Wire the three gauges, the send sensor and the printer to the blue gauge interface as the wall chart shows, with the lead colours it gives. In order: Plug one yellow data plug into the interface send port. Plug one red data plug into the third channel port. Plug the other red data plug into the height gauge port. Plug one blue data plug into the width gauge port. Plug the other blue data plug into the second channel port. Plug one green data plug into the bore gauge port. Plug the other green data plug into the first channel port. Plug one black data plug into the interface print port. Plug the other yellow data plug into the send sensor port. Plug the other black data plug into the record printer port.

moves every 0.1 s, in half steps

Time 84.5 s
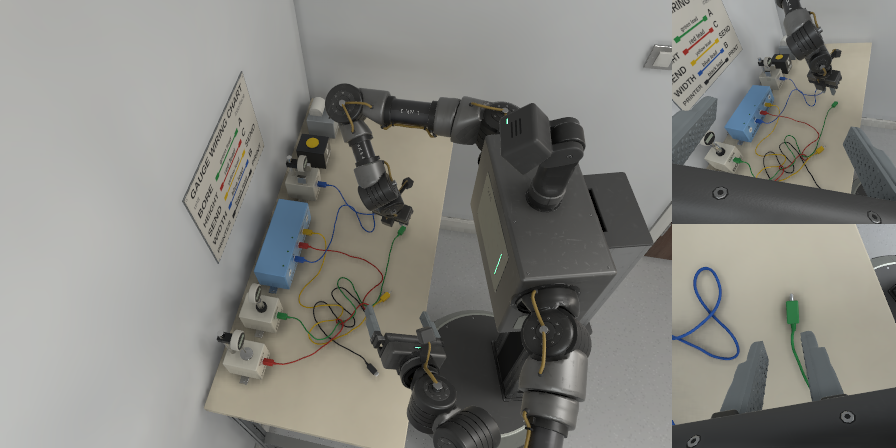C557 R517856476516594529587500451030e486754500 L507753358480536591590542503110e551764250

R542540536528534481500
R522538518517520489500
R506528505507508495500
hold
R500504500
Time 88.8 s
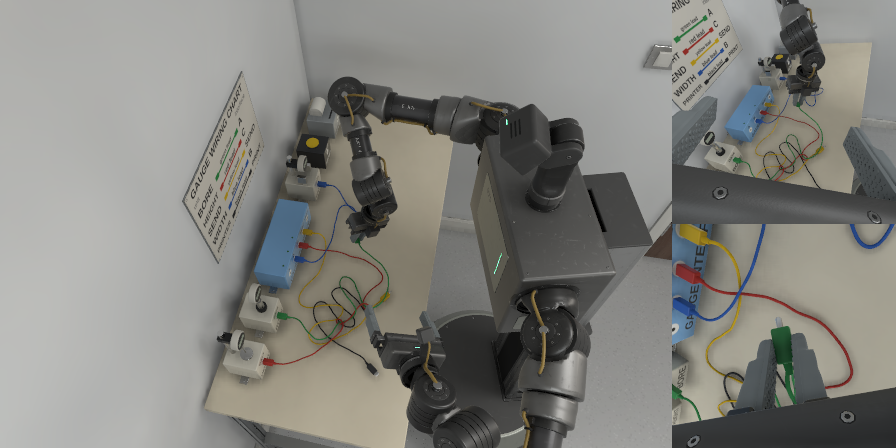C557 R484851457464593500587534537015e487754505 L507753358480536591591542503110e551764251

R428506456518454514500
R430512457519456510500
R427514457521456507500
R427520457524456506500
R427524457527456505500e485508442
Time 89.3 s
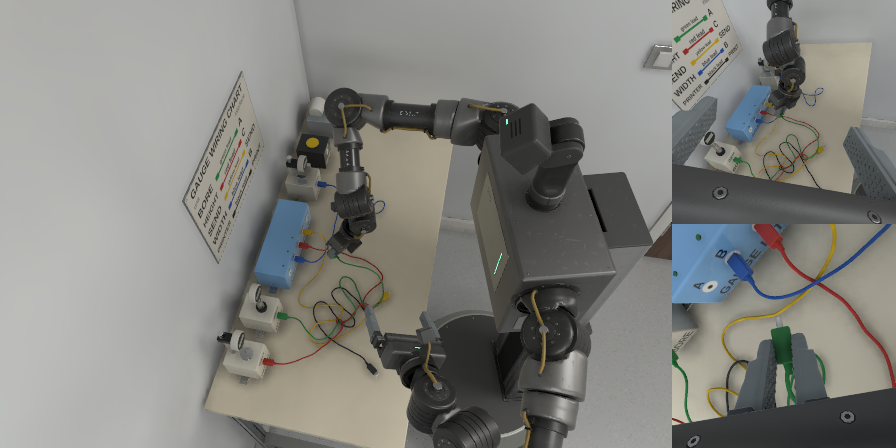C557 R465854446455589500560530574015e485757496 L507753358480536591591542503110e551764250

R429530458530456502500e483506428
R431534459532456499500
R435540468535458494500
R439544479533460493500e495530432
R454540494523474494500e501540464
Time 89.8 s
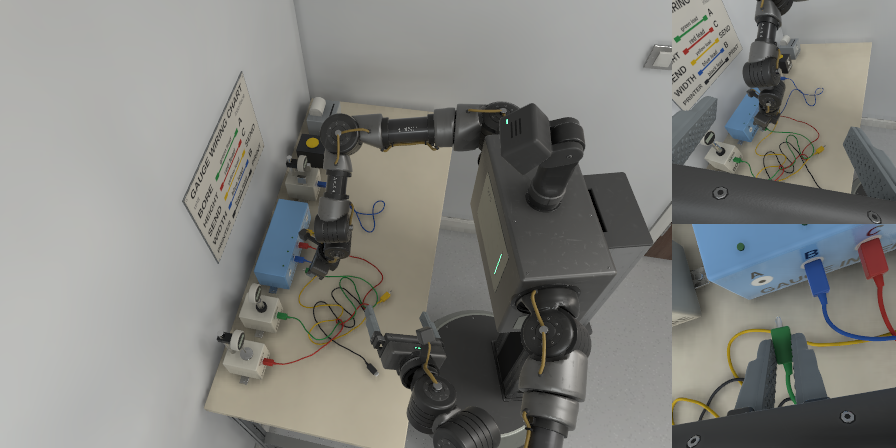C557 R448863437456589508529505596015e481760478 L507753357480536591590542503110e551763250

R471530503512488499500e504538488
R488518505e503522499
R496506503500498500500
hold
R500498500
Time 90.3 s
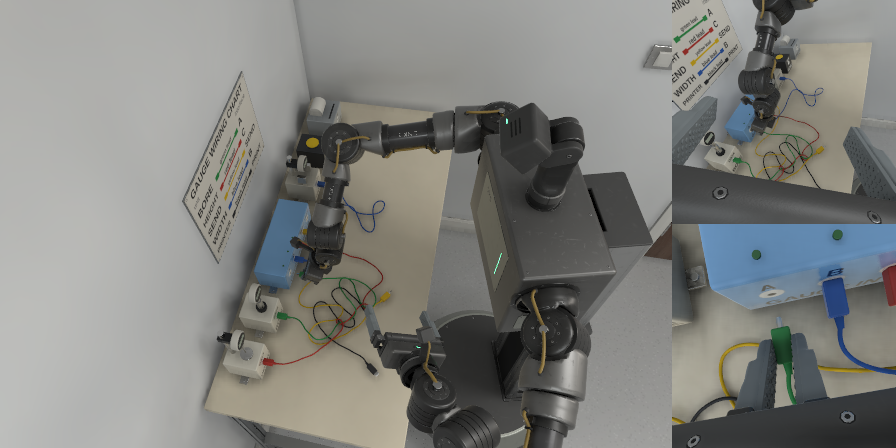C557 R444867438456589510523500597015e482765477 L507753358480536591591542503110e551764250

hold
R497500501
R494500503
R489500503
R487500502
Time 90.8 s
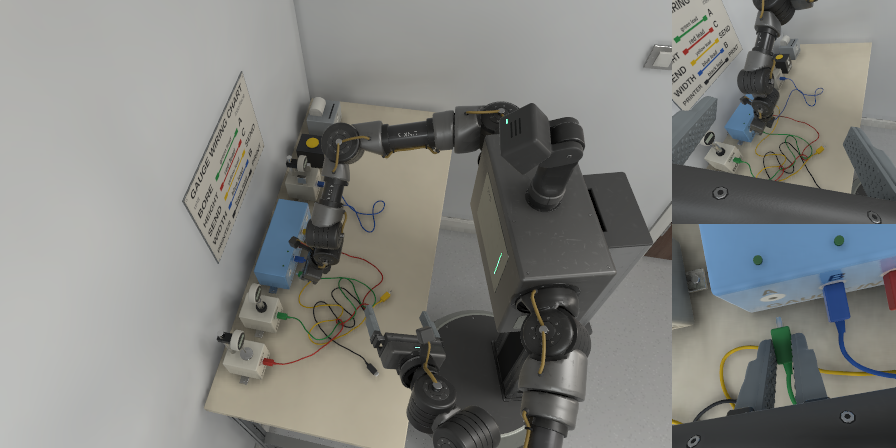C557 R443867438457589510523500597015e482765477 L507753358480536591591542503110e551764250

R487500502
R487500502
R489500503
R489500503
R489500503
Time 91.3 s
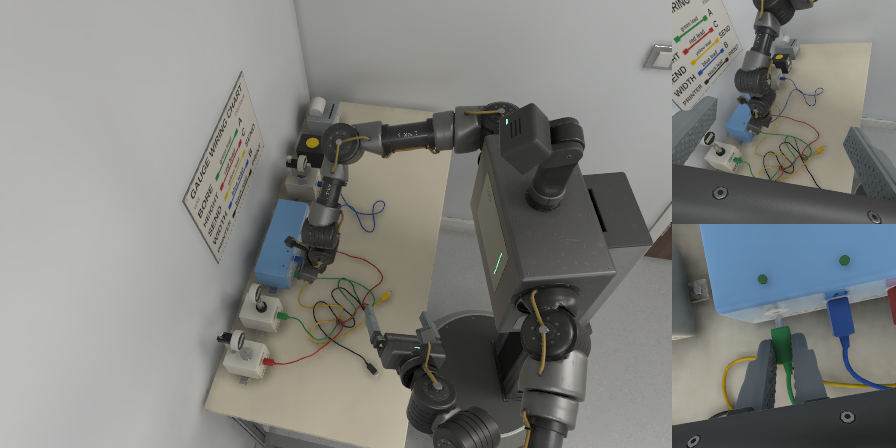C557 R440867438457589510523500597015e482765477 L507753358480536591591542503110e551764250

R487500504
R487498504
R485498503
R481502506
R479502505501502503500
